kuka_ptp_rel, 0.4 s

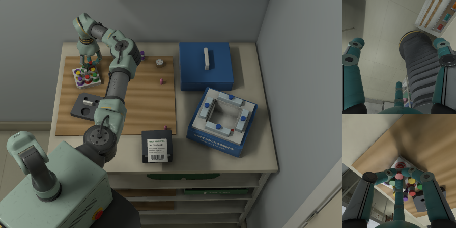R joints 95 67 -113 63 -105 86 -2, 487 -604 901, 4 0 -100, -88 48 -4, 13, tips 0 -14 146, 13 7 146, -13 8 146. L joints 106 22 -89 104 -112 114 -46, 449 56 1085, 0 0 -100, 0 -100 0, 142, tips 0 82 147, 71 -41 147, -71 -41 147. Torso joints 380. Base. Camera -466 174 2362, 29 -45 -84, -80 -59 4

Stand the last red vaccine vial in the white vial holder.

R: PTP_REL {A1 -0.99, A2 -0.16, A3 0.21, A4 -0.38, A5 0.49, A6 -0.91, A7 0.11}
R: GRIP(0.0)
R: SET_index({index_x -0.7, index_y 0.9, index_z -0.8})
R: SET_middle({middle_x -0.8, middle_y -1.2, middle_z 0.2})
L: PTP_REL {A1 -0.01, A2 -0.06, A3 -0.03, A4 -0.11, A5 0.00, A6 0.00, A7 -0.05}
